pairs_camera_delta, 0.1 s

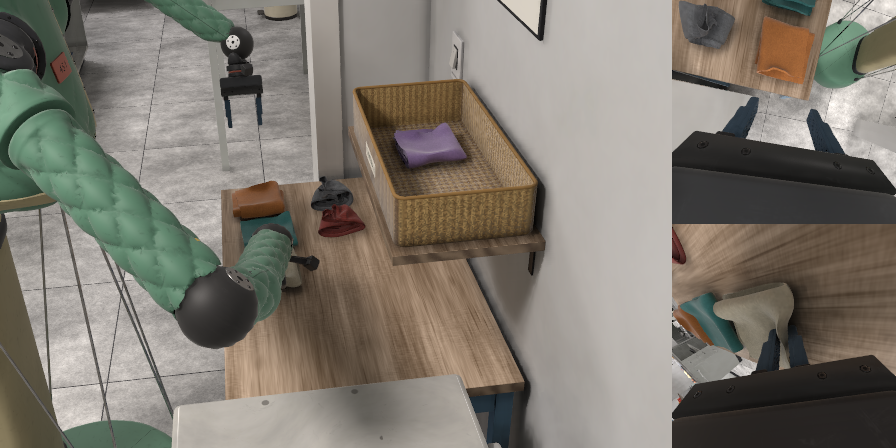R -140 128 1867, -5 41 91, 13 91 -40, 13. L -244 -273 2227, 9 99 11, -99 10 -10, 68. Base. Camera 1871, -3 -85 -52

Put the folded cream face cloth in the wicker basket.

R: position x=-1 y=+1 z=+3 rotation rx=+0.3 ry=-0.1 rz=+0.1 grip=-7 | L: position x=+0 y=+0 z=+0 | base forward=+0 left=+0 turn_left=+0.0
